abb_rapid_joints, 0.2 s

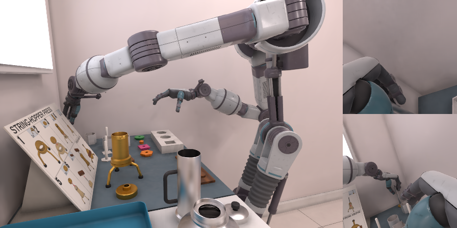R joints -12 18 -6 138 31 -40 42, 472 -78 1030, 38 76 -53, 92 -25 30, 119, tips 21 -14 152, 30 130 154, 6 130 155. L joints 83 17 -94 47 79 -28 -9, 970 60 947, 26 9 -96, -74 65 -14, 24, tips 22 -36 153, 30 -80 155, 6 -80 155. Torso joints 569. Base. Camera 262 1010 1192, 16 -97 -19, -99 -17 -1
T_ROB_R: MoveAbsJ [-12.1,17.9,-5.7,137.6,30.9,-40.2,41.6], vmax, fine, tool0;
T_ROB_R: g_MoveTo 119.0;
T_ROB_R: Set_thumb [21.3,-13.6,151.9];
T_ROB_R: Set_index [29.9,129.6,153.6];
T_ROB_R: Set_middle [5.8,130.3,154.5];
T_ROB_L: MoveAbsJ [82.9,17.2,-94.4,47.1,78.6,-28.3,-9.2], vmax, fine, tool0;
T_ROB_L: g_MoveTo 23.8;
T_ROB_L: Set_thumb [21.8,-35.6,153.1];
T_ROB_L: Set_index [29.8,-79.9,154.8];
T_ROB_L: Set_middle [5.6,-79.8,154.8];
Set_torso [568.9];
Set_base [0.0,0.0,0.0];

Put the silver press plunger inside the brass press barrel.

T_ROB_R: MoveAbsJ [-12.1,17.9,-5.7,137.7,30.9,-40.2,41.6], vmax, fine, tool0;
T_ROB_R: Set_thumb [21.2,-13.5,151.9];
T_ROB_R: Set_index [30.0,129.5,153.6];
T_ROB_R: Set_middle [5.7,130.2,154.5];
T_ROB_L: MoveAbsJ [82.7,17.2,-94.6,47.0,78.3,-27.8,-9.0], vmax, fine, tool0;
T_ROB_L: g_MoveTo 15.1;
T_ROB_L: Set_thumb [21.7,-39.0,153.1];
T_ROB_L: Set_index [29.8,-73.9,154.8];
T_ROB_L: Set_middle [5.6,-73.8,154.8];
Set_base [-0.1,0.0,0.0];
